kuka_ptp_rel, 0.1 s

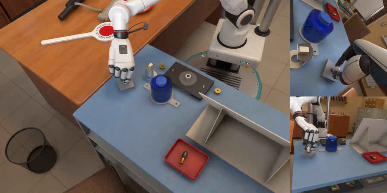R joints 45 34 69 20 74 -117, 646 -407 55, 13 -15 -98, 84 54 3, 5, tips 21 46 177, 22 83 178, 9 62 91, -14 58 81, -31 59 73. Torso joints 311. Base. Camera 1239 -5 926, -50 -26 -82, -39 92 -5

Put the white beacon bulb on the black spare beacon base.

PTP_REL {A1 0.00, A2 -0.10, A3 -0.40, A4 -0.33, A5 0.47, A6 0.20}
GRIP(0.0)
